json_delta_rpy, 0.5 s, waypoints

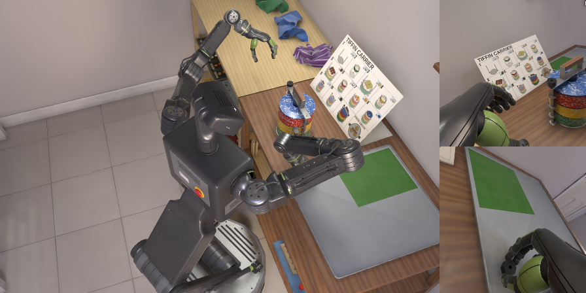R 371 -178 843, -1 -1 -100, 40 -92 0, 20, tips 15 29 125, 24 64 126, 6 64 125, -10 40 62, -21 40 56. L 587 280 1069, -14 -44 -89, -77 62 -18, 60, tips 15 -9 125, 21 -85 125, 4 -84 125, -12 -85 122, -27 -87 109. Base. Camera -470 -662 2286, 38 47 -80, 74 -67 -4

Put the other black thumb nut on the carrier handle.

{"right": {"position": {"x": 2.0, "y": 1.4, "z": 17.6}, "rotation": {"roll": 0.2, "pitch": -0.4, "yaw": 1.0}, "grip": 0.05, "thumb": {"thumb_x": 1.0, "thumb_y": 10.9, "thumb_z": -2.9}, "index": {"index_x": -1.0, "index_y": -5.7, "index_z": -1.8}, "middle": {"middle_x": 0.0, "middle_y": -3.7, "middle_z": -1.7}, "ring": {"ring_x": 0.1, "ring_y": 1.0, "ring_z": -4.6}, "little": {"little_x": -0.2, "little_y": 1.3, "little_z": -4.3}}, "left": {"position": {"x": 0.0, "y": -0.2, "z": 0.1}, "thumb": {"thumb_x": -0.3, "thumb_y": 0.0, "thumb_z": 0.0}, "index": {"index_x": 0.0, "index_y": -0.4, "index_z": -0.3}, "middle": {"middle_x": 0.0, "middle_y": -0.2, "middle_z": 0.0}, "ring": {"ring_x": 0.0, "ring_y": -0.4, "ring_z": 0.0}, "little": {"little_x": 0.1, "little_y": 0.2, "little_z": 0.0}}, "base": {"forward": 0.0, "left": -0.2, "turn_left": 0.0}}
